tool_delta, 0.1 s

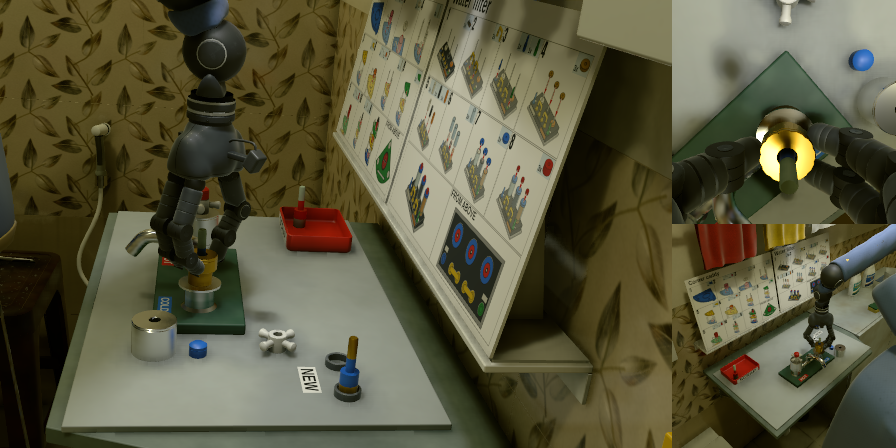R -135 409 1014, -1 100 -1, -59 -1 -80, 30, tips 0 -27 176, 15 26 178, -15 26 177. Camera 510, 3 33 94, 100 -10 0

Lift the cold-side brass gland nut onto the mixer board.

R500500499500500451486t500520493i500482494m500483494
